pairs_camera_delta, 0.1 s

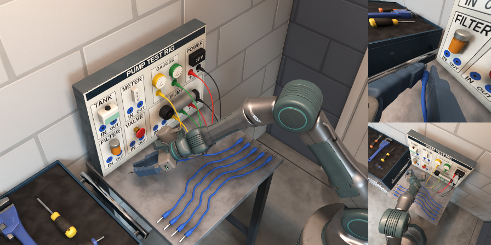R -161 156 1366, -85 39 36, 3 -63 78, 12. Base. Camera 2057, 0 -70 -71

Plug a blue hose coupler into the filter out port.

position x=-3 y=-2 z=+6 rotation rx=-0.2 ry=+8.5 rz=-1.4 grip=-12 | base forward=+0 left=+0 turn_left=+0.0
